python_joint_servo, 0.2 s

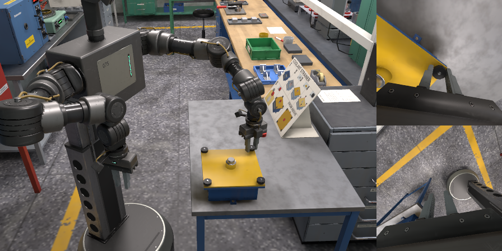R joints 114 54 -116 137 -76 5 71, 379 -336 1072, 0 0 -100, -99 -16 0, 23. L joints 92 8 -119 54 -67 18 104, 652 183 962, 0 0 -100, 58 82 0, 30. Torso joints 839. Base. Camera 969 -945 1814, -41 74 -54, 88 47 -3
right.servo_j([1.989, 0.949, -2.022, 2.390, -1.322, 0.087, 1.240])
right.gripper.move(0.023)
left.servo_j([1.601, 0.146, -2.085, 0.940, -1.164, 0.314, 1.807])
left.gripper.move(0.030)
torso.move(0.839)
base.move(0.000, 0.000, 0.000)

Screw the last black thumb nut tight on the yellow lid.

left.servo_j([1.650, 0.132, -2.222, 0.996, -1.049, 0.397, 1.334])
left.gripper.move(0.020)
